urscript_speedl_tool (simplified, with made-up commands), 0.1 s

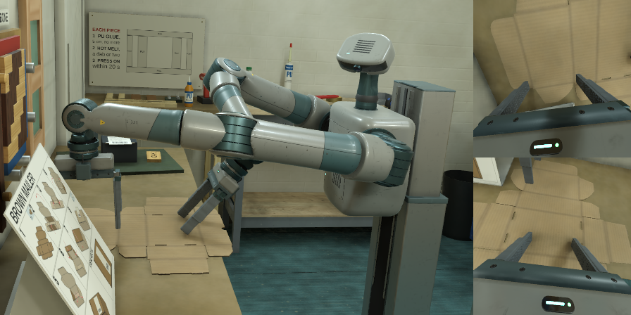R -101 531 1393, -64 76 -10, -17 -1 99, 104. L -318 507 1265, 5 100 1, 98 -5 17, 124. Base. Camera 551, 2 25 97, 100 -6 0

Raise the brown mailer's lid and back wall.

right: speedl(in_tool([0.005, 0.096, -0.008, 0.00, 0.00, 0.00]), a=5)
right: rq_move(48)
left: speedl(in_tool([0.000, 0.000, 0.000, 0.00, 0.00, 0.00]), a=5)
left: rq_move(8)
set_base([0.000, 0.000, 0.00])
